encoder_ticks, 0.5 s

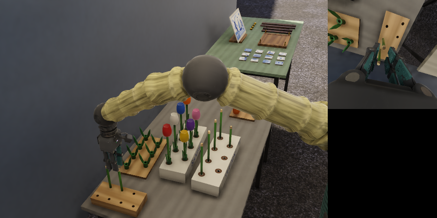R joints 124 -9 -35 84 42 -55 -18, 835 -420 182, 0 0 -100, 41 91 0, 25. Torso joints 617. Base. Camera 619 574 1043, 1 -85 -53, -100 3 -5
3455,1949,1648,3007,2527,1422,1840,25,617,0,0,2048

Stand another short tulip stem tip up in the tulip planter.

3416,1959,1662,3005,2546,1462,1829,25,617,0,0,2048
